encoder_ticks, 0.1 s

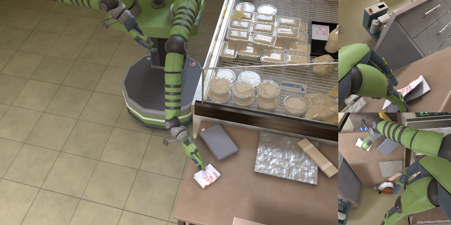R joints 16 58 79 94 112 -41 27, 663 175 1197, 57 82 2, -27 21 -94, 38, tips 16 3 146, 16 79 144, 7 33 81. L joints -2 92 -30 49 -110 52 140, 886 428 664, 39 56 -73, -55 -50 -67, 19, tips 16 -16 147, 15 -69 144, 6 -32 80. Torso joints 432. Camera 1735 566 2183, -59 -19 -79, -23 97 -6
2233,2713,2951,3116,3325,1578,2360,38,16,3,146,16,79,144,7,33,81,2028,3096,1708,2601,797,2635,3645,19,16,-16,147,15,-69,144,6,-32,80,432

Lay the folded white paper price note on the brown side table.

2233,2713,2951,3116,3325,1577,2360,39,15,2,146,16,79,144,7,33,81,1988,3067,1704,2696,784,2659,3698,25,14,-12,147,15,-68,144,7,-33,81,432
